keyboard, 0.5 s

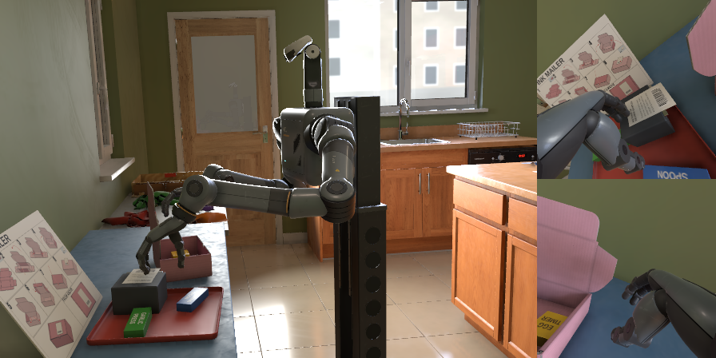R -352 420 1842, -24 86 -46, -93 -34 -16, 52, tips 17 12 124, 27 81 125, 6 81 125, -16 81 121. L -289 429 1301, 1 100 0, 98 -1 18, 70, tips 17 -4 124, 27 -90 125, 6 -90 125, -16 -90 121. Base. Camera 1351, -1 16 99, 100 4 0

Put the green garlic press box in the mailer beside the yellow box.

R> x1 L> a35 f9 s101 e5 x1
